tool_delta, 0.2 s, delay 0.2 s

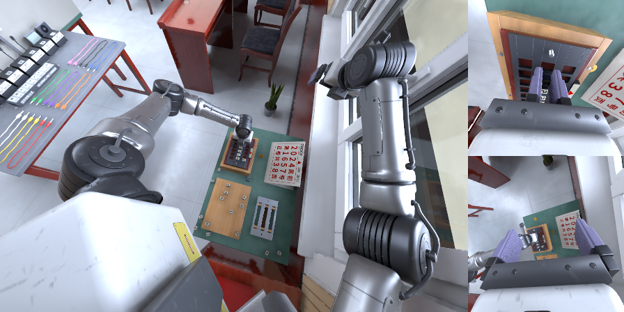R 286 357 372, 5 82 57, 91 19 -36, 94. L 45 776 392, 0 100 0, 96 0 -27, 16. Base. Head 57 68. Camera 874, 0 93 37, 100 0 0

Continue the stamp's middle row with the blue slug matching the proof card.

R501500500 L500500501500500500515 B500500500
